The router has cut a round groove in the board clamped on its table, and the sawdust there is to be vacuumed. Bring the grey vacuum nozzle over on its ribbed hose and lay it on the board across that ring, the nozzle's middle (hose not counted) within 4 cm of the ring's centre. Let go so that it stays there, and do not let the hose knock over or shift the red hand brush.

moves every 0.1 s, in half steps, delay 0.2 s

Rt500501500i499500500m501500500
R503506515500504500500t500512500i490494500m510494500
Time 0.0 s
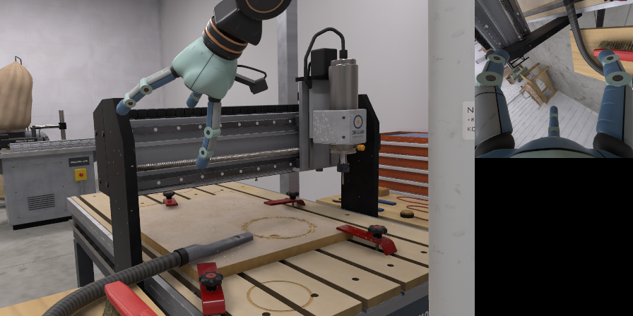C507 R476504409447570548473540412142t500418647i571541647m429541647e588433357

R506516540497510499500
R507526563493520500500t500510499i491495499m509495499
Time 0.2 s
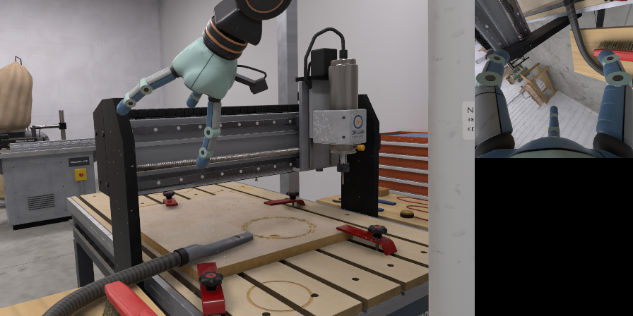C507 R476505409447570549473540413142t500419647i570540647m430540647e588433357

R511536580487528502500t500506499i491495499m509495499
R515540582485532506500t500505500i490494500m510494500
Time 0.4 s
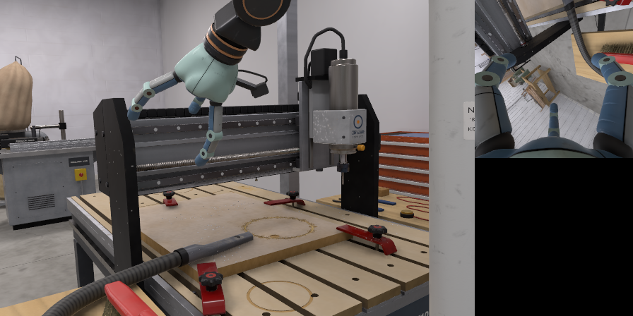C507 R477508416451571550466538414123t500431647i560535647m440535647e585434359

R516540576484534509500t500505500i490494500m510494500
R514538566484534509500t500506500i489494500m511494500
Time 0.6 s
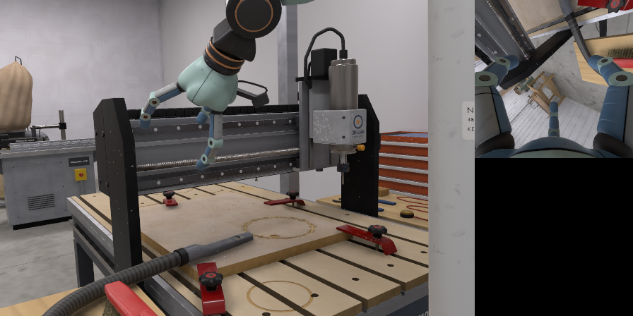C507 R479512425456573551455532416111t500434646i554531646m446531646e581435362

R511538558481532508500t500508500i490494500m510494500
R509538552482532510500t500509500i490494500m510494500
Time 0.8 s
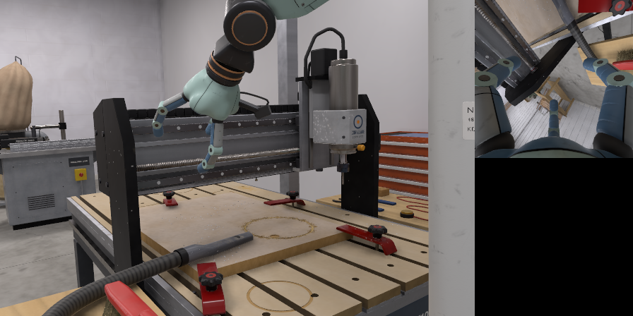C507 R480516433460575552444525421099t500438646i548528647m452528647e578437365

R509538545484532511500t500509500i496497500m504497500
R506536537482530512500t500509500i496498500m504498500
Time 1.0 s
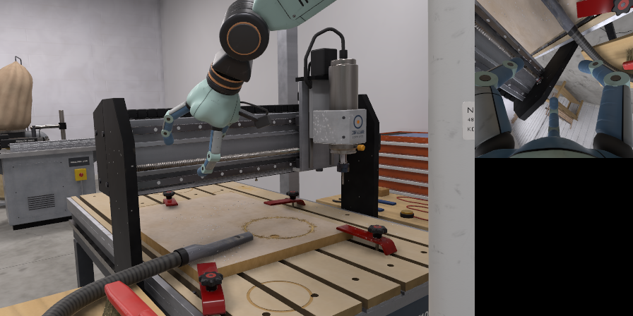C507 R482521439464578551434517427086t500443647i542524647m458524647e575439369

R504534534482530512500t500508500i496498500m504498500
R503536532482532512500t500501500i498499500m502499500
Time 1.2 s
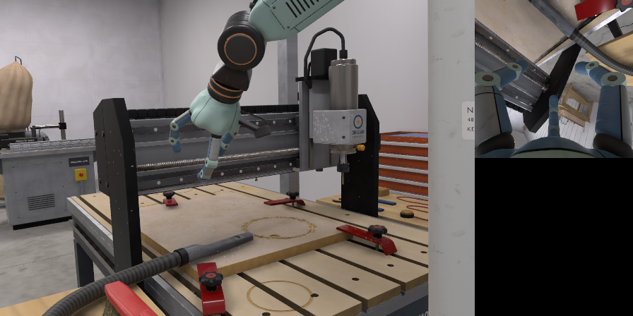C507 R482525443466580550425509434079t500449646i540523647m460523647e573441371

R501534526482532512500t500507499i488493498m512493498
R500534522482530512500t500505500i499499500m501499500
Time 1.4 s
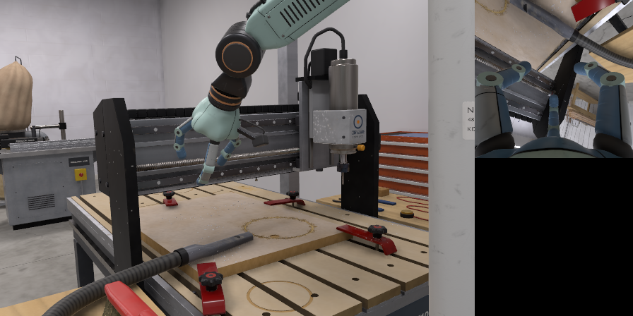C507 R483529446468581548418501443073t500452647i538522647m462522647e570443374

R499534520483530514500t500505500
R497534517483530514500
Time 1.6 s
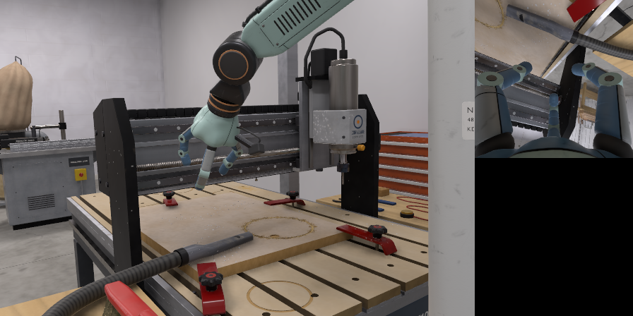C507 R483532449470583546412493454062t500456646i532518646m468518646e568445376

R493534515480530514500
R492532510480530514500i501501500m499501500
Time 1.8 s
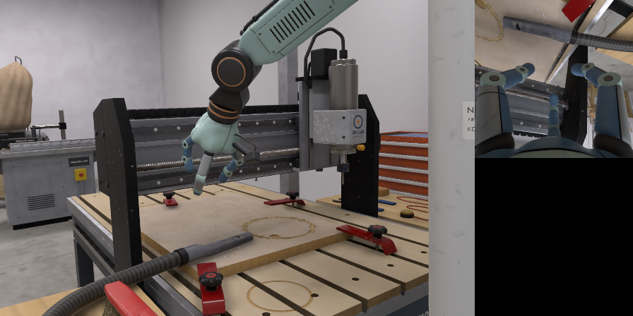C507 R482536450470585544407486465066t500458646i536520647m464520647e566447379

R491532508482530512500
R490532507482530512500
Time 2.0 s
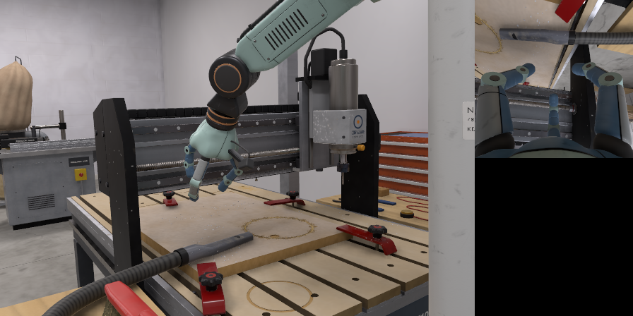C507 R482540452471586541405479477067t500458646i536521647m464521647e564449381

R489530505481530515500
R488530504481530515500
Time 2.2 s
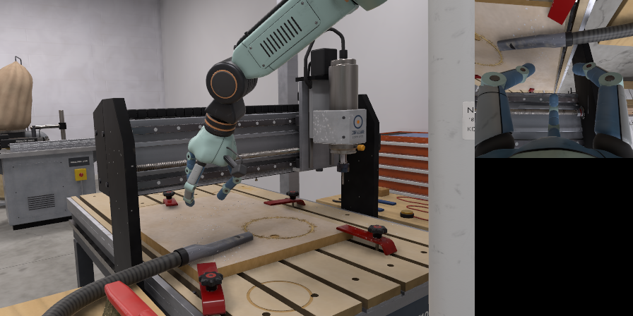C507 R481542452472588539404475487068t500458646i536521647m464521647e563450382

R487528502482530512500
R486530497482530512500
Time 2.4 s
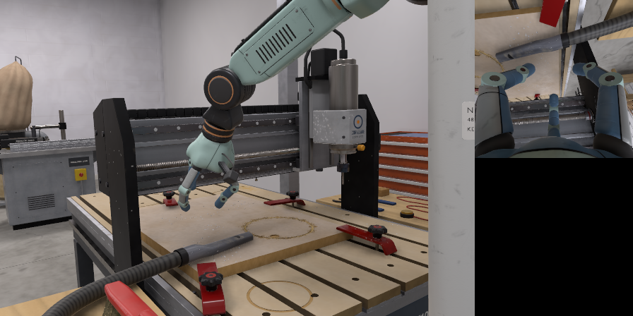C507 R479546453471589535405468503068t500458646i536521647m464521647e561453385

R483528497480530514500
R482530495480530514500
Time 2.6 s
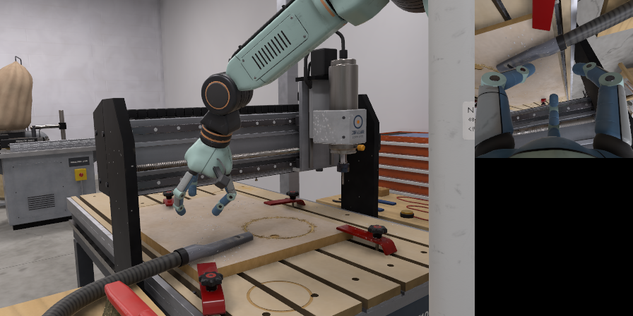C507 R478550453471590533408464516068t500458646i536521647m464521647e559455386

R482528495480530514500
R483528492479530512500
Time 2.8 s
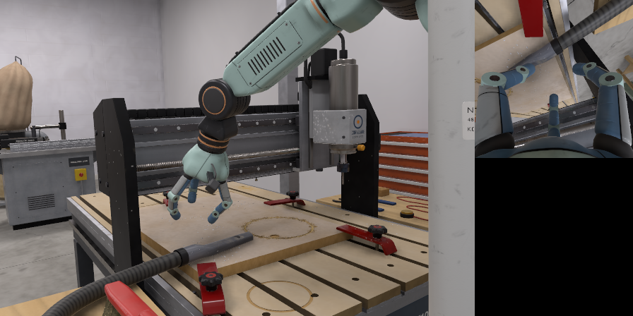C507 R476553452470591529413461530068t500458646i536521647m464521647e557458387

R483526492481528511500
R483524492482526510500
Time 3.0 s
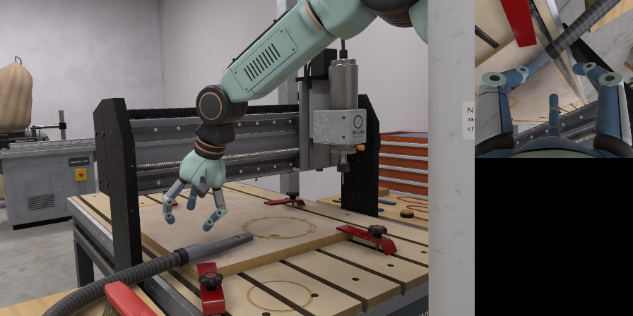C507 R474556451469592526419460543068t500458646i536521647m464521647e555460389

R484520491484524509500
R485516493486520507500
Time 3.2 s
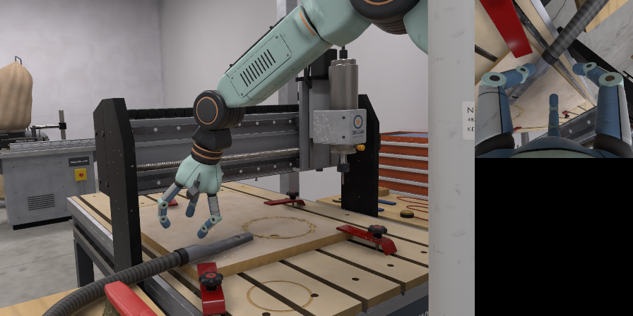C507 R472559450468592523425461554068t500458646i536521647m464521647e554462390

R489512495490516507500
R493510497493510505500
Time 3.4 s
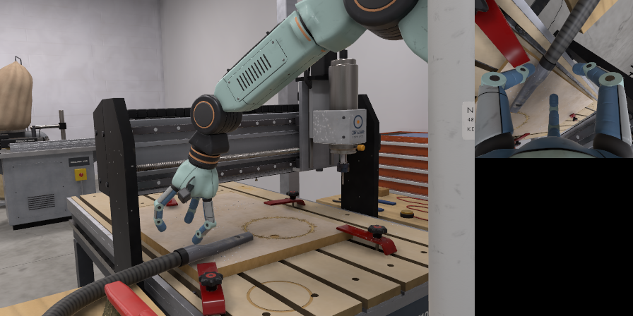C507 R470561449467592520431462562068t500458646i536521647m464521647e553464391

hold
hold
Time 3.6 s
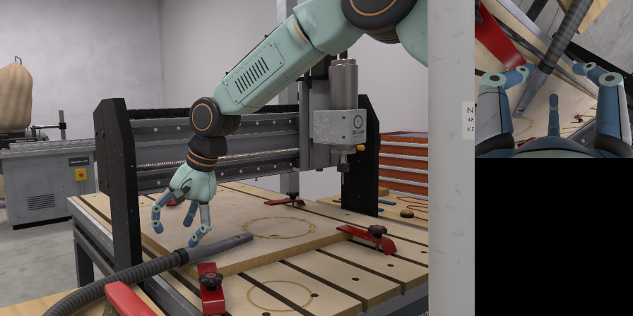C507 R469562449467592520434462565068t500458646i536521647m464521647e552464391

R500502500
R497516507
R494532512500502500500
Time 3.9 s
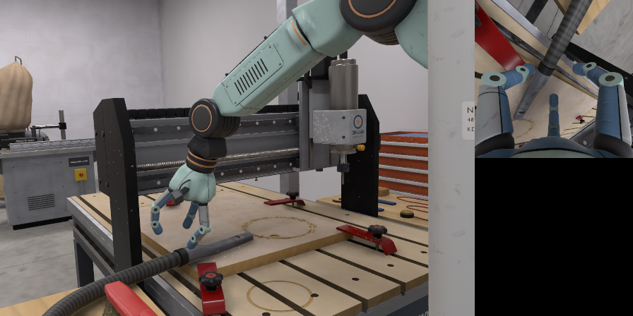C507 R469562449466592519435463566068t500458646i536521647m464521647e552464391

R491544516
R491548516
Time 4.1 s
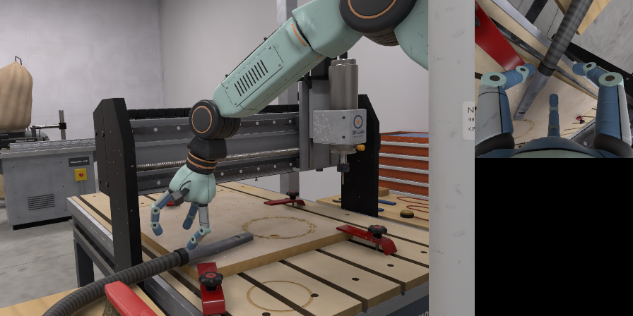C507 R469564450466592519435463566068t500458646i536521647m464521647e551467392

R489546512
R487544509
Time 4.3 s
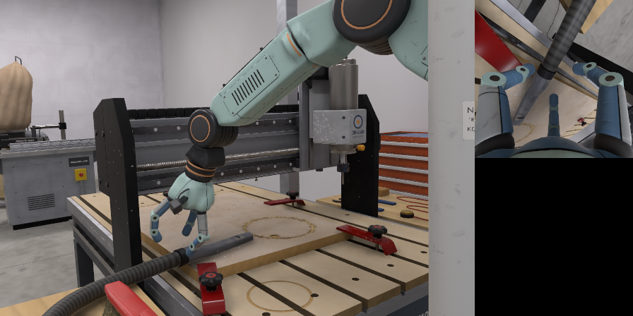C507 R468569452467592519435463566068t500458646i536521647m464521647e549471394

R488534508t500505500i493496499m507496499
R492524506t500503500i497499500m503499500
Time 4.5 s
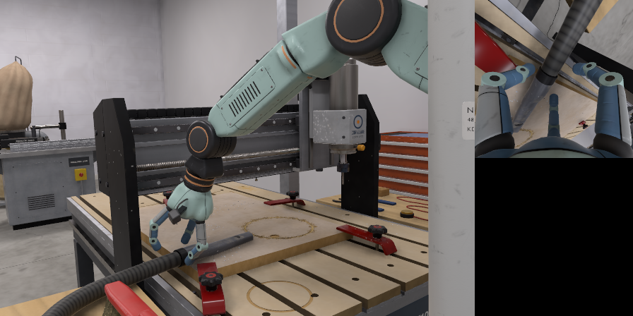C507 R467574453467592519435463566068t500458646i536521647m464521647e547474396

R497512502t500507499i491495498m509495498
Rt500500501i501501500m499501500
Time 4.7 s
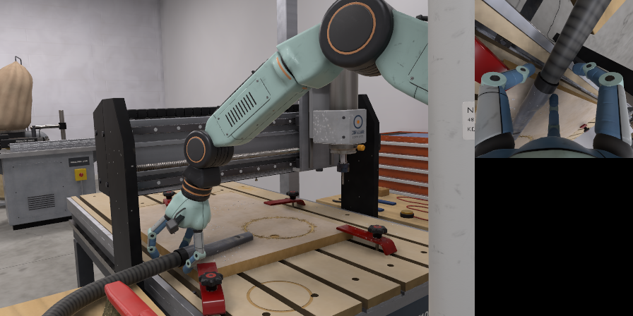C507 R466577453467592519435463566065t500459646i535520646m465520646e546476396

Rt500499501
Rt500504500i498498501m502498501
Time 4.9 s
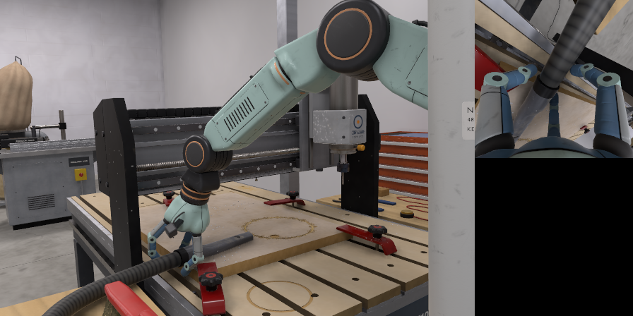C507 R465579454467592519435463566055t500464646i530518646m470518646e545477396

Ri497498501m503498501
Rt500506500
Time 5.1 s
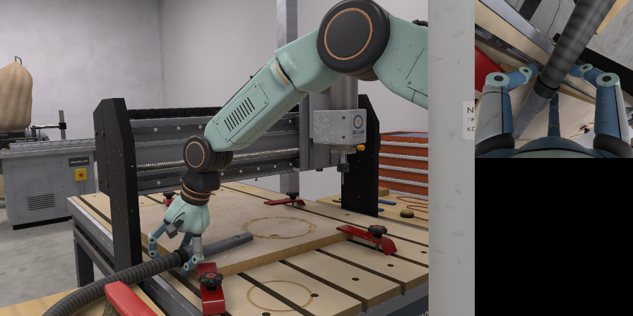C507 R465579454467592519435463566059t500462647i532519646m468519646e545477396

Rt500505500i496498500m504498500
Rt500505500i495497500m505497500
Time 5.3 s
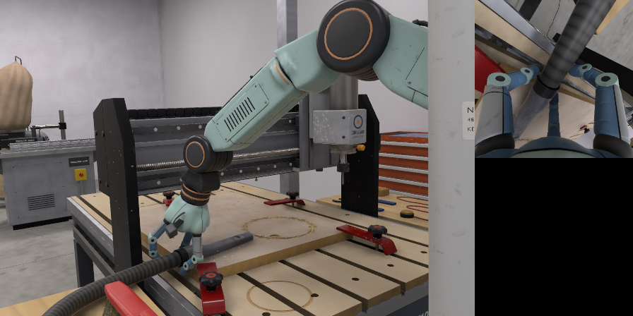C507 R465579454467592519435463566052t500467646i530517647m470517647e545477396

Rt500500499
Rt500498500i496497500m504497500
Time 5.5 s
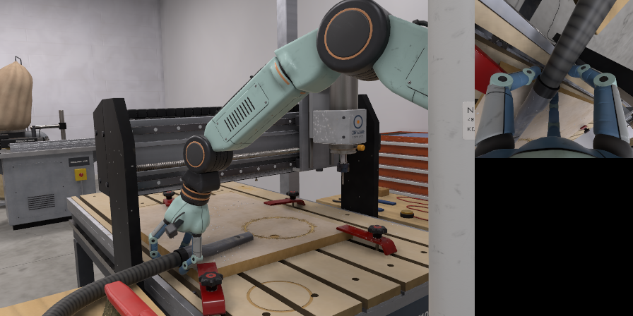C507 R465579454467592519435463566049t500469647i529517647m471517647e545477396

Ri495497500m505497500
hold
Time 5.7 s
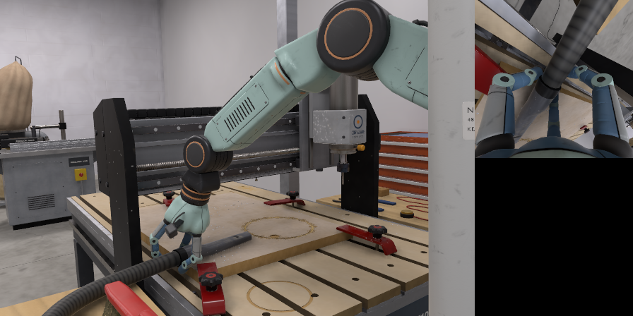C507 R465579454467592519435462566043t500470646i525514647m475514647e545477396

Ri495498500m505497500
Ri495498500m505497500
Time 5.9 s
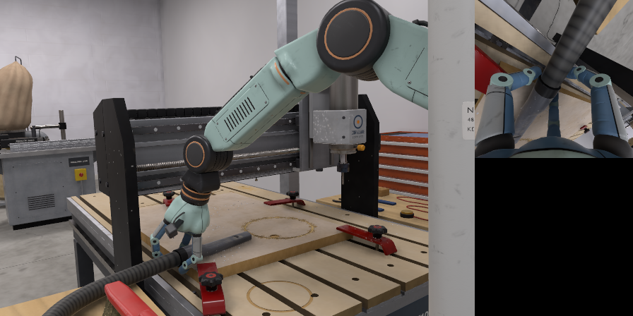C507 R465579454467592520435462566039t500468647i522513647m477513647e545477396

Ri495497500m505497500
Ri495497500m506497499
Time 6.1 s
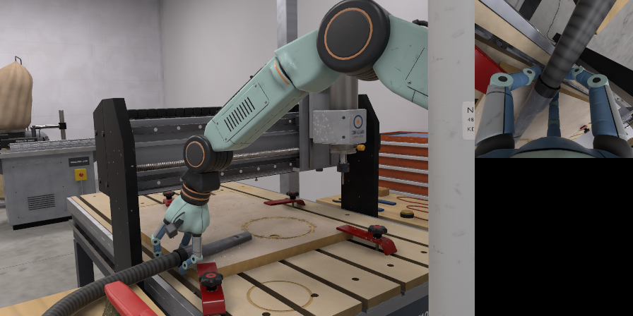C507 R465579454467592519435462566036t500468647i520512647m479512647e545477396

Ri495497500m506496499
Ri495497500m506496500
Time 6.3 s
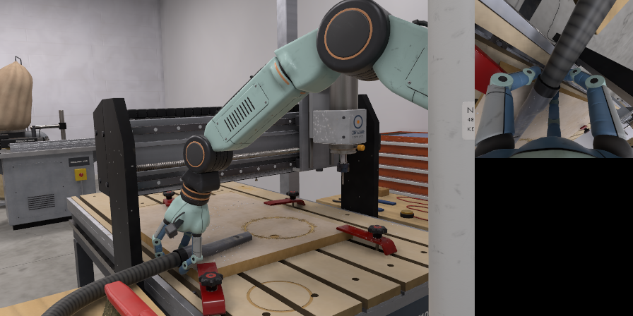C507 R465579454467592519435463566033t500468647i517510647m482511647e545477396

Ri495497500
Ri494496499m506496499
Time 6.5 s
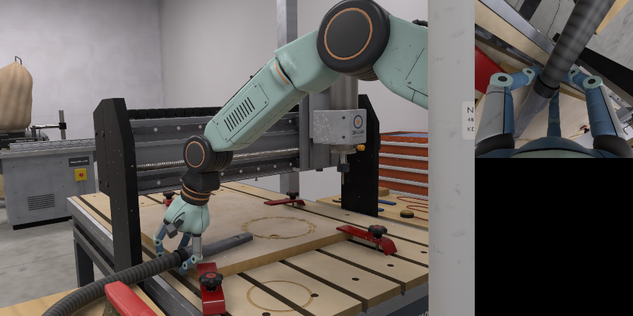C507 R465579454467592519435463566029t500468647i515509647m485509647e545477396

Ri494496499m507496499
Ri494496499m506496499
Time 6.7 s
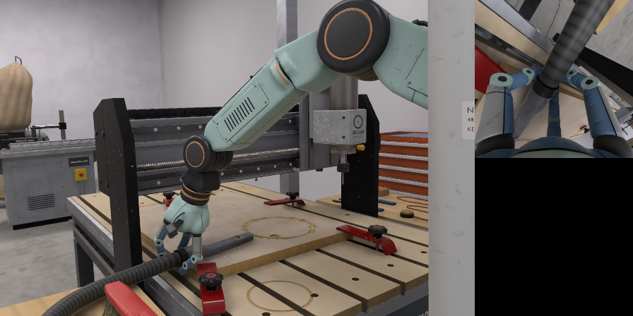C507 R465579454467592519435463566026t500467647i513508648m487508648e545477396

Ri494496499m506496499
Ri494496499m506495499
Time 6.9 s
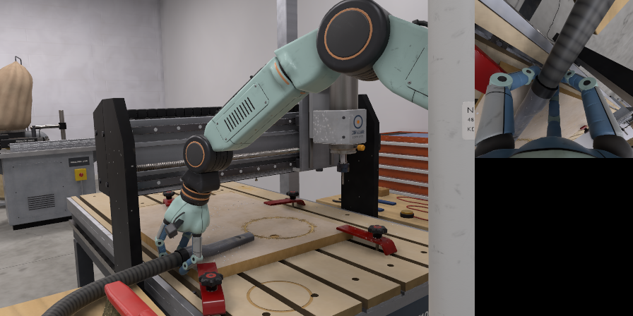C507 R465579454467592519435463566022t500467647i510506648m490507648e545477396

Ri494496499m506495499
Ri493496499m507495499
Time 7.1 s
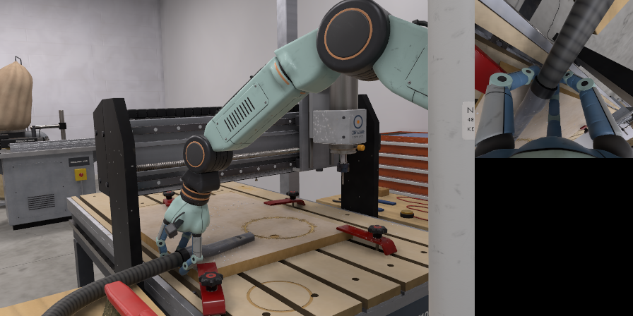C507 R465579454467592519435463566019t500466647i508505648m492506648e545477396

Ri496497498m504497498
Rt500510497i487493492m513492491
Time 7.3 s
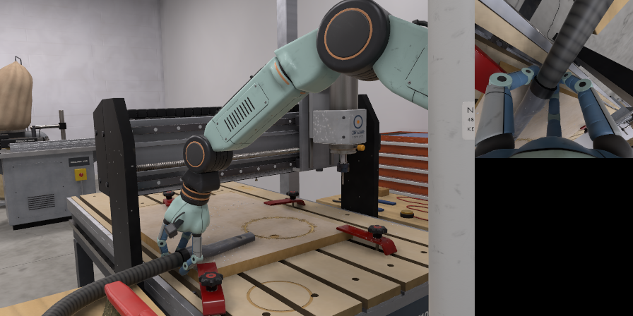C507 R465579454467592519435463566018t500466647i507504648m493505649e545477396

Rt500518494i479488484m521487484
R499498498t500523492i474485479m526485479
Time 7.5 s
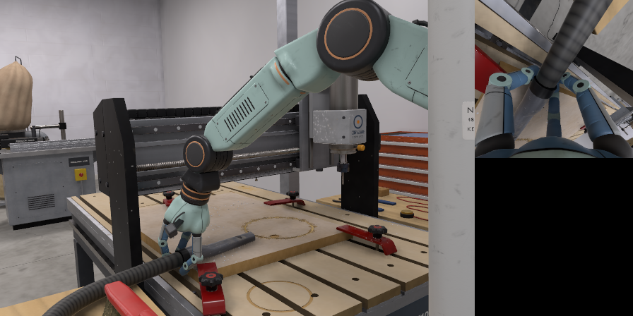C507 R465579454467592519435463566017t500466647i507504649m494504649e545477396

R494488495i475486480
R489476491
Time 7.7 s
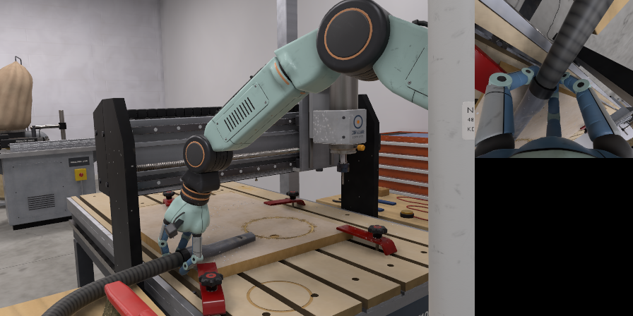C507 R465579454467592519435463566014t500467647i506502648m495503648e545477396

R484462487498498501500t500521493i475486481m525486481
R479450480
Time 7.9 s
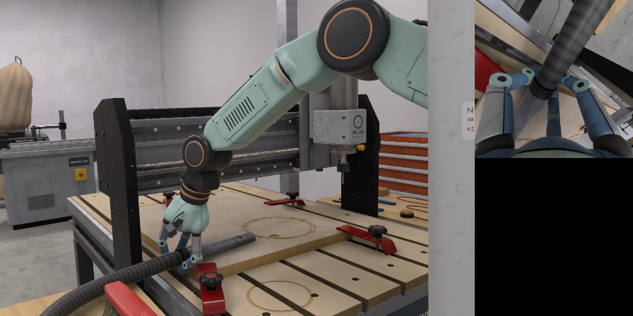C507 R465578453467592519435463566013t500468646i505502647m495502647e545476396

R475436474498496501500
R471424469499494503500
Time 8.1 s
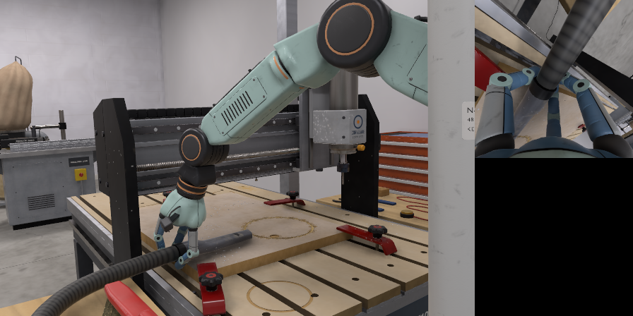C507 R462573451466592518435463566013t500468646i505502647m495502647e545474394

R473420465498494504500
R476418461497492502500
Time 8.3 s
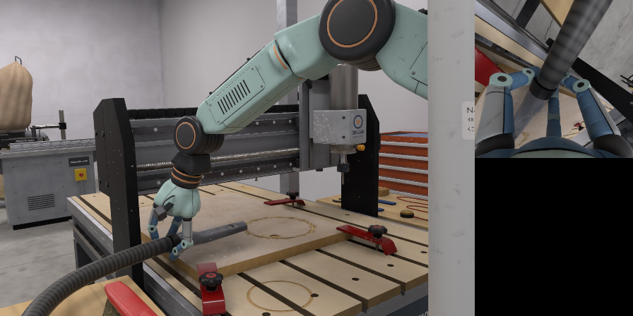C507 R460567449465592518434463566013t500468646i505502647m495502647e545472393

R479418459497490502500
R481418455495488503500
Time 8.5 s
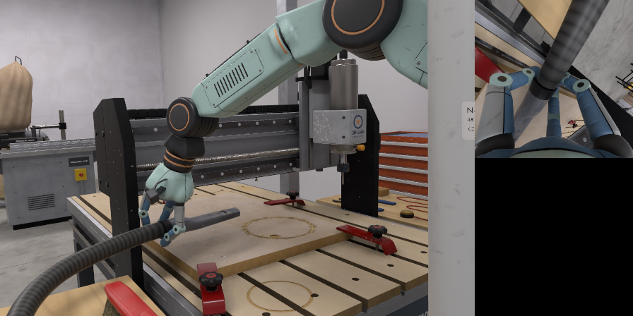C507 R456557444463592516433462564013t500468646i505502647m495503647e547467388

R487422453495484506500
R494430449495482506500t500519493
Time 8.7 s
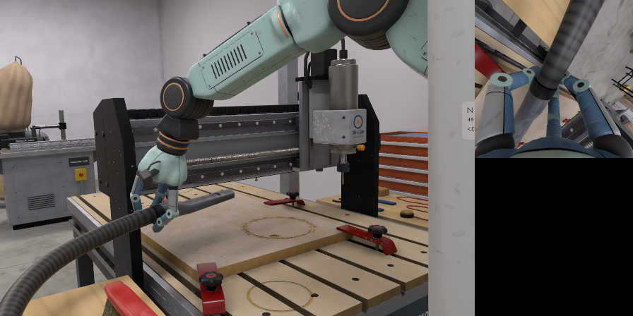C507 R454548440462591514431461561012t500469646i505503647m495502647e548464386

R505448451493480505500
R510466459493480505500
